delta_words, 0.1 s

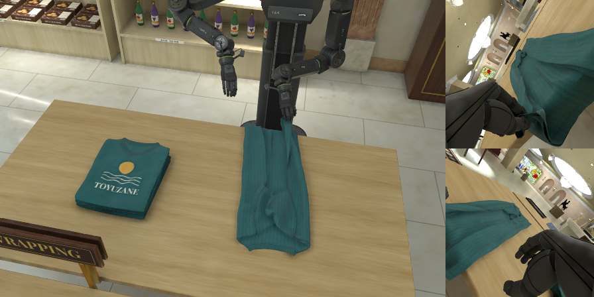R 54 1082 1413, 3 99 -17, 18 -17 -97, 37, tips 13 14 104, 17 63 105, 3 64 105, -11 64 102, -23 66 92. L 301 1201 1379, 26 92 -29, 11 26 96, 0, tips 13 -34 105, 18 -43 106, 4 -40 105, -11 -38 102, -23 -40 92. Base. Camera 2055, 1 71 70, 100 -1 0

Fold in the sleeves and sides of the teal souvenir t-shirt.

R right 0 tipaway 0t500500500i500500500m500499499r500499500l500499500 L left 7 down 11 away 3 tipaway 1 tipright 1t505463478i496522488m500510494r500500500l500500500 B500500500
